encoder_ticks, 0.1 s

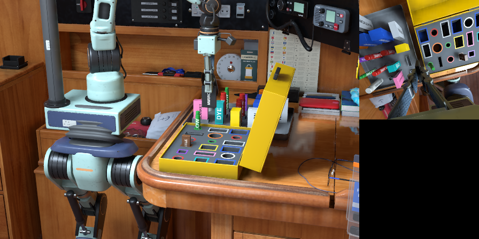R joints -28 -15 -101 121 -18 57 26, 88 -361 182, 0 0 -100, -100 0 0, 10. Torso joints 284. Base. Camera -1704 -760 720, 91 26 -34, 27 -96 -1
1726,1878,897,3427,1847,2695,2348,10,284,0,0,2048

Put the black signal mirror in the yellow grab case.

1903,1924,994,3437,1899,2711,2241,7,284,0,0,2048
